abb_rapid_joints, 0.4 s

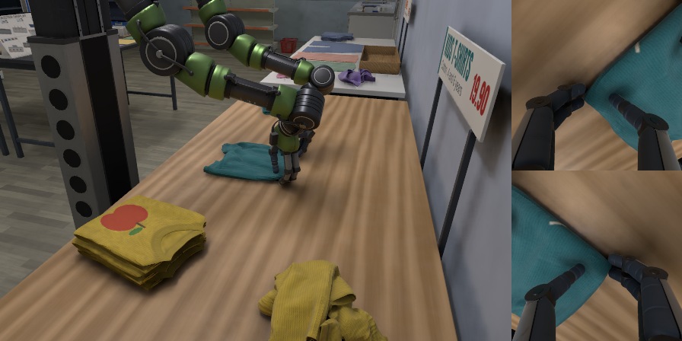R joints -9 26 48 38 -104 54, 527 -65 22, -10 9 -99, 69 -71 -13, 33, tips 0 -26 146, 12 25 147, -12 24 147. L joints -6 25 50 37 -107 51, 524 93 21, -10 -10 -99, -71 -69 14, 34, tips 0 26 146, 12 -24 147, -12 -25 147. Torso joints 737. Base. Camera 716 -988 504, -24 86 -45, 96 28 0
T_ROB_R: MoveAbsJ [-9.3,26.5,48.4,38.4,-103.7,54.3], vmax, fine, tool0;
T_ROB_R: g_MoveTo 33.1;
T_ROB_R: Set_thumb [0.0,-25.8,145.7];
T_ROB_R: Set_index [11.5,24.7,146.8];
T_ROB_R: Set_middle [-11.5,24.1,147.0];
T_ROB_L: MoveAbsJ [-6.2,25.3,50.1,36.9,-106.6,51.0], vmax, fine, tool0;
T_ROB_L: g_MoveTo 34.0;
T_ROB_L: Set_thumb [0.0,26.2,146.0];
T_ROB_L: Set_index [11.5,-24.4,146.9];
T_ROB_L: Set_middle [-11.5,-25.4,147.0];
Set_torso [737.4];
Set_base [0.0,0.0,0.0];

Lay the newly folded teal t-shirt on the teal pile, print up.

T_ROB_R: MoveAbsJ [-9.4,27.0,47.1,39.1,-103.6,54.1], vmax, fine, tool0;
T_ROB_R: g_MoveTo 17.8;
T_ROB_R: Set_thumb [0.0,-17.6,145.8];
T_ROB_R: Set_index [11.5,17.3,146.8];
T_ROB_R: Set_middle [-11.5,15.1,147.0];
T_ROB_L: MoveAbsJ [-6.2,25.6,49.0,37.6,-106.6,50.6], vmax, fine, tool0;
T_ROB_L: g_MoveTo 17.4;
T_ROB_L: Set_thumb [0.0,17.4,146.0];
T_ROB_L: Set_index [11.5,-15.4,146.9];
T_ROB_L: Set_middle [-11.5,-16.6,146.9];
Set_base [0.0,0.1,0.0];
